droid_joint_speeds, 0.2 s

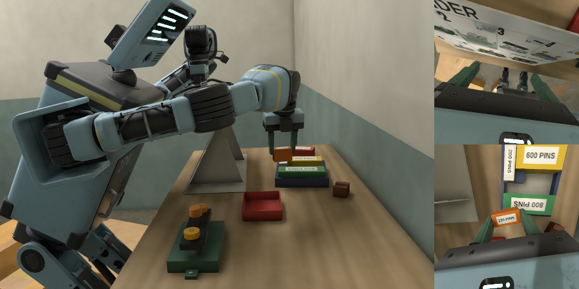R joints 130 6 -92 65 -72 84 -39, 573 38 978, -4 22 -97, 99 15 -1, 54. L joints 150 44 -76 124 129 -104 88, 324 170 1123, 0 0 -100, 0 -100 0, 110. Torso joints 370. Base. Camera 493 -1008 1261, -11 97 -24, 99 9 -8

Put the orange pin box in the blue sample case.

[-0.05, -0.59, -0.09, -0.72, -0.10, -0.15, 0.64, 0.61, 0.00, -0.01, 0.00, 0.00, 0.00, 0.00, 0.00, 0.00, 0.000, 0.000, 0.000, 0.00]
